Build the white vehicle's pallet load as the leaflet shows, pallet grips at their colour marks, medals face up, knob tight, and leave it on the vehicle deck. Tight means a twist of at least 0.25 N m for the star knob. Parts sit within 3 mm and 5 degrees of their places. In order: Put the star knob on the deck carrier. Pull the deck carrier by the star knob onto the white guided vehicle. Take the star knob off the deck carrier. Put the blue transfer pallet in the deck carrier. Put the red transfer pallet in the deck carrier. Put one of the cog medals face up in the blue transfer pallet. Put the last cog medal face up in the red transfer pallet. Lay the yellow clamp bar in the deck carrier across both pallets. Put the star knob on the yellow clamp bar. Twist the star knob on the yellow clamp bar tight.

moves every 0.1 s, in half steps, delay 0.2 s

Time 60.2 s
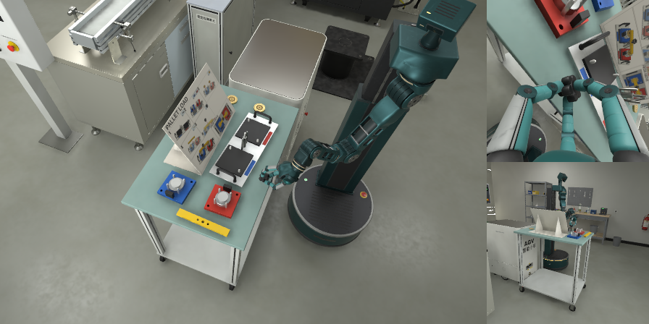C556 R535806426430569519495469595020t500484652i517510652m484509652e626794457

R479522516517510531500m508500497
R484518511515508525500m508500497
R489512510510506518500m508500497
R494510506506502510500m508500497
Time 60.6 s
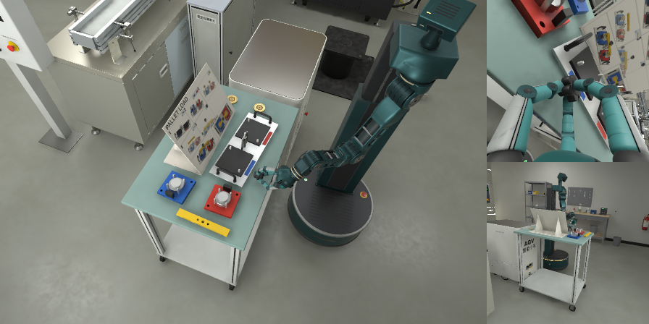C556 R530810431419548532510457590020t500484652i517510652m484509652e633796458

R499516502501500505500m508500497
R500518500m508500497
R501518498m508500497
R500512500m508500497
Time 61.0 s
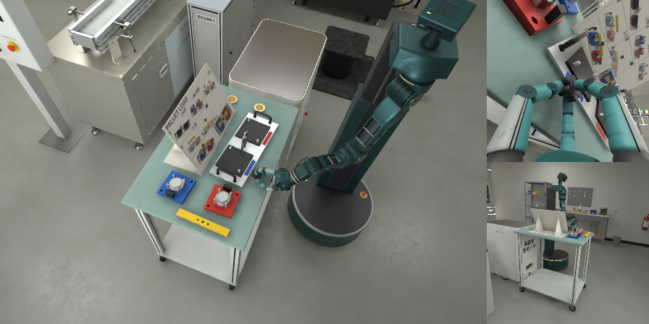C556 R528812432415539536516454587020t500484652i517510652m484509652e635797458

Rm508500497
Rm508500497
Rm508500497
Rm508500497
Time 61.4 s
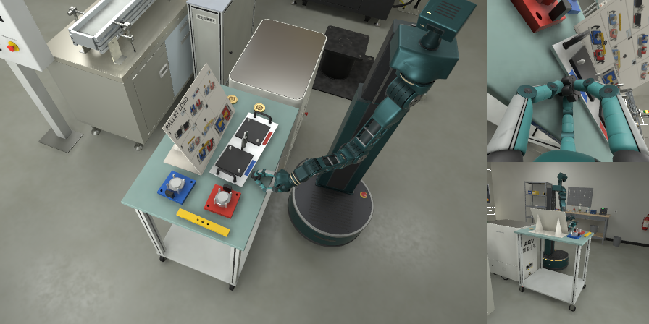C556 R528815432415539536516454587020t500484652i517510652m484509652e636797459

Rm508500497
Rm508500497
Rm508500497
Ri489494494m507500497
R500502500t500501500i495497498m503500499
Rt500499500i501500500m499500500
hold
R500502500t500498500i501501500m498501500
Rt500497500i501501500m497501500
Rt500496500i503501500m496502500
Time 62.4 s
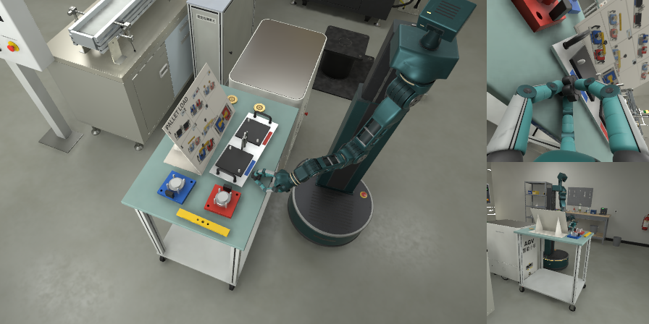C556 R528815432415539536516454587022t500483652i519511653m484509652e636797459

Rt500493500i504502499m493504500
Ri504502499m492505501
Ri501501500m491505502
Rm492505502
